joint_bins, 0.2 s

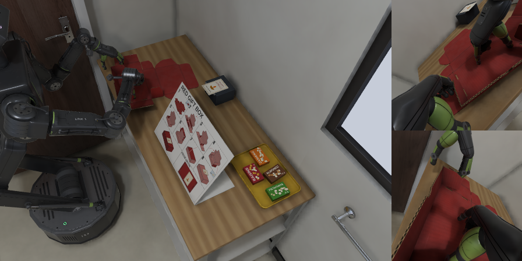R joints 63 8 -77 74 66 -53 -8, 504 115 15, 2 1 -100, 36 93 1, 64, tips 15 -8 124, 15 98 126, 6 44 74, -10 40 66, -21 39 60. L joints 12 14 12 122 24 -99 -10, 439 286 54, -1 0 -100, -98 18 1, 68, tips 15 -5 125, 21 -89 125, 4 -88 125, -12 -89 122, -28 -90 109. Torso joints 394. Base. Camera 285 -1075 1188, 27 55 -79, 91 -41 3

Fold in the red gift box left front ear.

128 128 128 128 128 128 128 131 128 128 128 128 128 128 128 128 128 128 128 128 128 128 128 128 127 126 128 126 129 129 158 128 127 128 128 130 128 128 130 128 128 130 128 128 131 128 128 128 128 128
